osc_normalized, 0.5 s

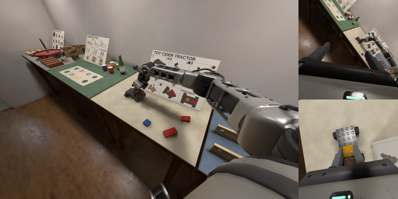R 656 -206 56, 43 24 -87, 51 -86 1, 30. L 333 411 372, 71 -55 -44, -39 -83 40, 110. Base. Head -26 40. Camera 116 -37 453, 68 -34 -65, -44 -90 0

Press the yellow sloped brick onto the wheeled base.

[-0.013, -0.009, -0.124, -0.010, 0.041, 0.001, 0.99, 0.000, 0.000, 0.000, 0.000, 0.000, 0.000, -1.00, 0.000, 0.000, 0.000, 0.000, 0.000]
